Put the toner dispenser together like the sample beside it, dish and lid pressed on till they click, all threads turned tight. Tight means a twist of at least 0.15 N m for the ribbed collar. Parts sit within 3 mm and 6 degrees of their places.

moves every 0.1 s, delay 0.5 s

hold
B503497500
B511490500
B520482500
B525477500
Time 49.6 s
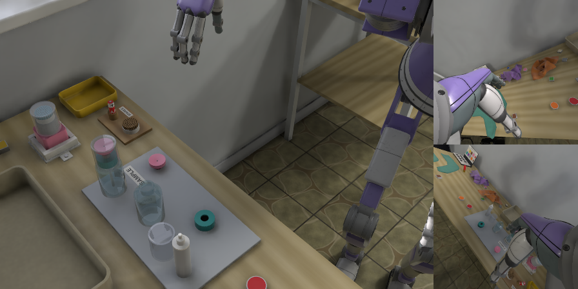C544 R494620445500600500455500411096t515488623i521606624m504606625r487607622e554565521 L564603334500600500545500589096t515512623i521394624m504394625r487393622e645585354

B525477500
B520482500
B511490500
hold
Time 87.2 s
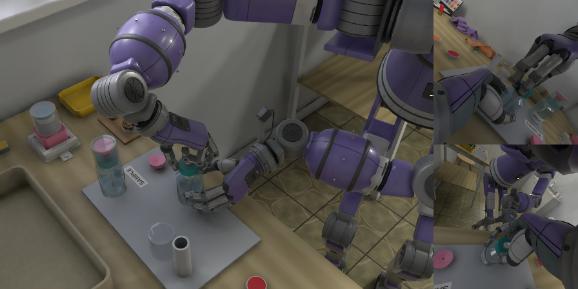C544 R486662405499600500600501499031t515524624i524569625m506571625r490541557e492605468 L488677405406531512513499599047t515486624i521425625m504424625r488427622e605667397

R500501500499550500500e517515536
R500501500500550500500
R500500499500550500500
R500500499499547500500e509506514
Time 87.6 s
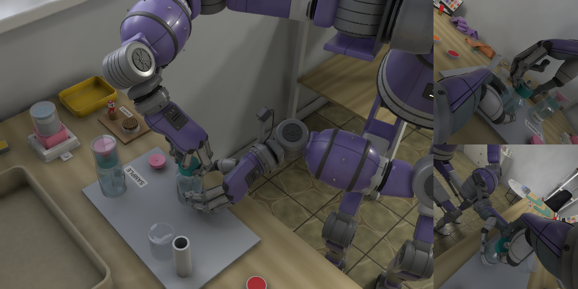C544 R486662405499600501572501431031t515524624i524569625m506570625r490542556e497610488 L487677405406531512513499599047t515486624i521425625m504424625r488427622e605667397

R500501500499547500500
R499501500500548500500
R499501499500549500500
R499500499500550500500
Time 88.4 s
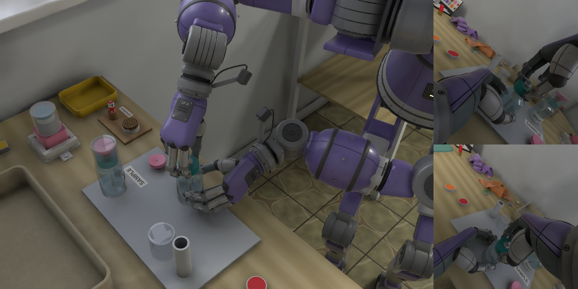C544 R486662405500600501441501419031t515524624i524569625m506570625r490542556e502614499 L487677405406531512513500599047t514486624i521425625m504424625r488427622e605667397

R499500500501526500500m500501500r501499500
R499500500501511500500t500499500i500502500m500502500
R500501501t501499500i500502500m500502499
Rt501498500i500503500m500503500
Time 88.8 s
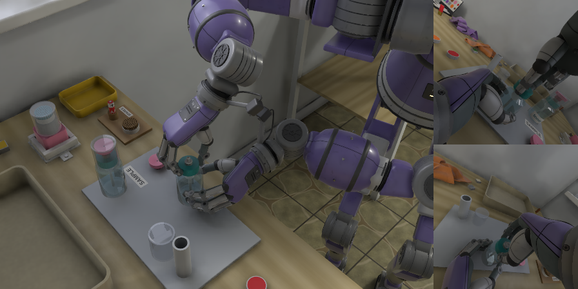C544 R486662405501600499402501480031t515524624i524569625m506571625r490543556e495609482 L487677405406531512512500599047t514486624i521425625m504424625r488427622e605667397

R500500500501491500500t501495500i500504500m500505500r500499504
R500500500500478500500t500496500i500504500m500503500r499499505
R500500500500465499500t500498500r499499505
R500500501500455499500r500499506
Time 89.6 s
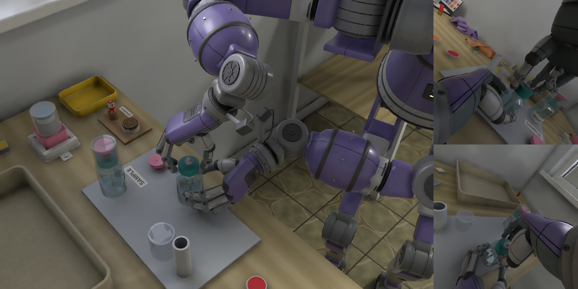C544 R486662405500600500401500490045t515517624i524576625m506577625r490541560e495609484 L487677405406531512513500599047t515486624i521425625m504424625r488427621e605667397

R499499500499452499500
R499500500499452499500
R499499499499451500500
R500500499500450500500
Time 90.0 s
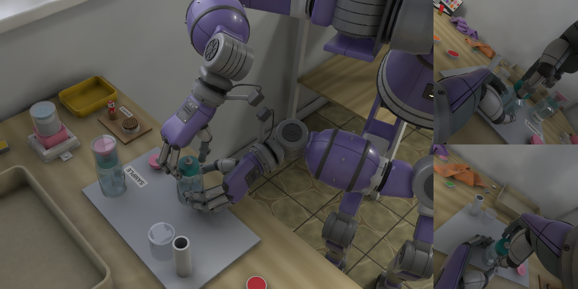C544 R486662405500600502432501427045t515517624i524576625m506577625r490540565e502615500 L487677405406531512513500599047t515486624i521425625m504424625r488427621e605667397

R500500500500450500500
R500500500499449500500
R500500500499449500500
R501500499500448500500e486484454 Le501500500
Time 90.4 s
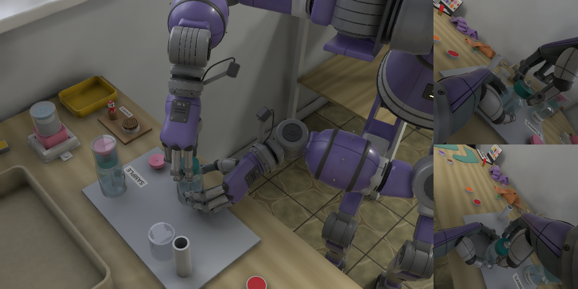C544 R486662405500600501497501400045t515517624i524576625m506577625r490540566e502615500 L487677405406531512513500599047t514486624i521425625m504424625r488427621e605667397

R501500499501449500500
R499498499500449500500
R500501500500450500500
R500500500500449501500e499492458
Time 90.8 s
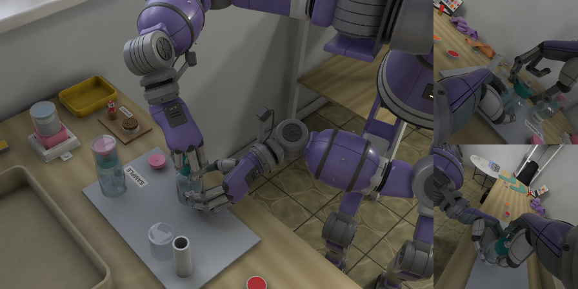C544 R486662405499600500565501424045t515517624i524576625m506577625r490540566e496610486 L487677405406531512512500599047t514486624i521425625m504424625r488427621e605667397

R500501500501449501500
R500500500501449501500
R500501500500449501500e503495475
R500500500500449501500
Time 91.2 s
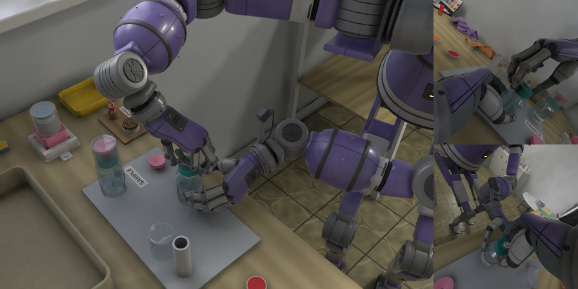C544 R486662405500600499599500489045t515517624i524576625m506577625r490540566e492605467 L487677405406531512512500599047t515486624i521425625m504424625r487427621e605667397

R500500500500453501500t500505500i499495500m501496500e502494487
R500500500501459500500
R500500500501472500500t500505500i500495500m500495500
R500500500500486500500t500504500i500495500m500495500
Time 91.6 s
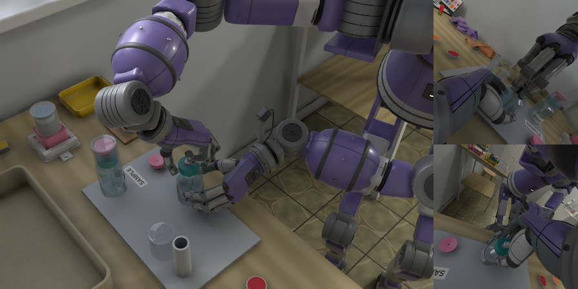C544 R486662405500600499580500560045t515517624i524576625m506577625r490540566e492603453 L487677405406531512512500599047t515486624i521425625m504424625r487427621e605667397

Rt500499500i500501500
Rt500503500i500498500m500499500
Rt501517496i499492498m500494497r500500498
R500501500500507500500t502525493i499488497m499490496r500500497
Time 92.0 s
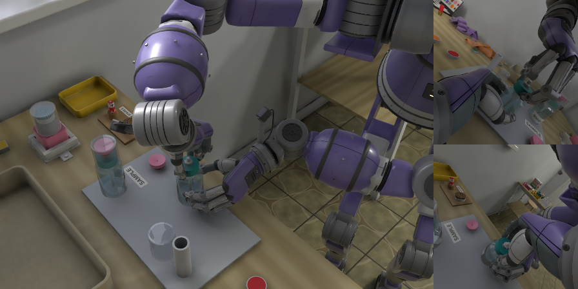C544 R486662405500600500527500596037t515521624i523572625m507573625r490540566e493601450 L487677405406531512512500599047t515486624i521425625m504424625r487427621e605666397

R500501500500520500500t501520495i499490498m500491497
R500500500500533500500t502522494i498489497m500490497r500500497e500501502
R500500500500543500500m500489497r500500497
R500500500500549500500t502523493i498488497
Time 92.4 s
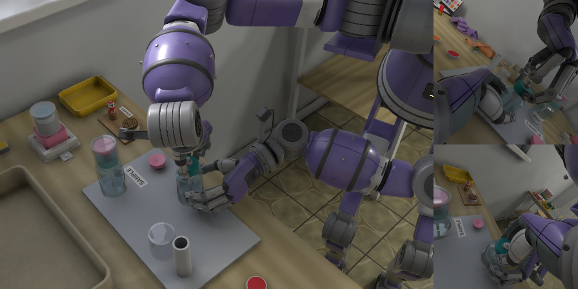C544 R486662405500600499520500598034t515522624i524571625m506571625r490540565e493601450 L487677405406531512512500599047t515486624i521425625m504424625r487427621e605667397

R500500501500551500500t503525492i498487497m499488496r500501497e497504521 Le500501500
R500500500500551500500t503528491i498486496m500487495
R500500500500551500500t503531489i498484495m500485494r500501497
R500501500500551500500
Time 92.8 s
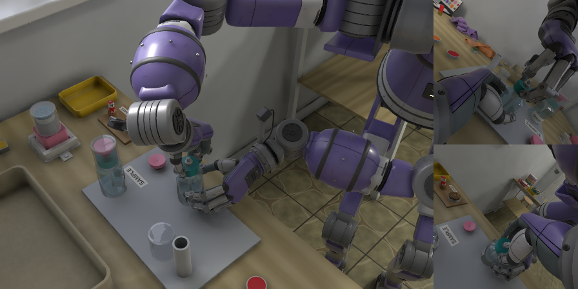C544 R486662405500600499561501579032t515524624i524570625m506571625r490541561e493602451 L488677405406531512513500599047t515486624i521425625m504424625r487427621e605666397

R500501501500552500500i498484496r500501498
R500500501499552500500
R500500500499552500500
R500501500500551500500
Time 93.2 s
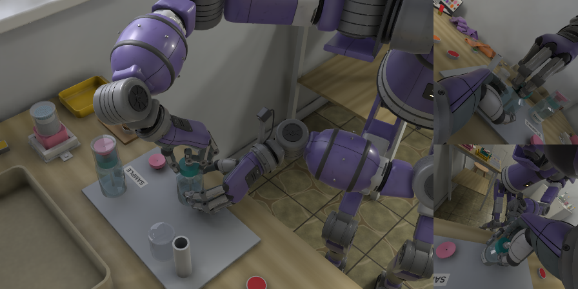C544 R486662405499600500599501516032t515524624i524570625m506570625r490542558e492605462 L488677405406531512513499599047t515486624i521425625m504424625r487427621e605667397

R500501500500552499500
R500501500499551499500e516515538
R500501500499550500500
R500500499500550500500e514511524
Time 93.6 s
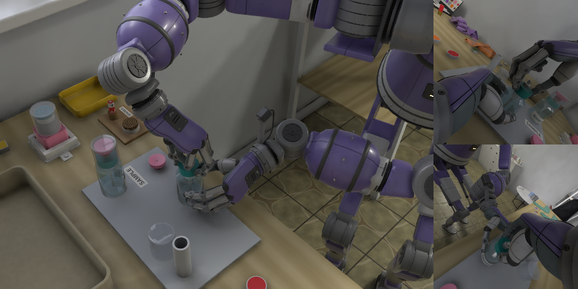C544 R486662405499600500582501443031t515524624i524570625m506570625r490542556e495609482 L487677405406531512513500599047t515486624i521425625m504424625r487427621e605667397

R500501499500547500500 Li499520495m500511498r500505499
R500501499500548500500
R500501500500549500500
R499501499500550500500
